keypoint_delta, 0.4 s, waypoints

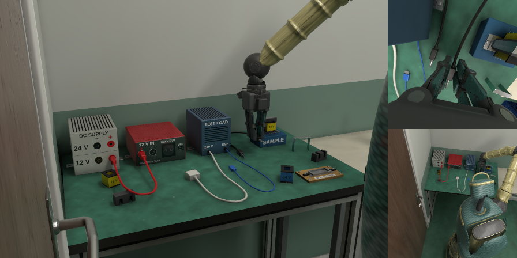R 206 431 1229, 1 100 -3, 95 0 32, 15. Base. Camera 505, 0 32 95, 100 1 0

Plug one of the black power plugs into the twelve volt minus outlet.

R491363500522499498485499504 B500500500
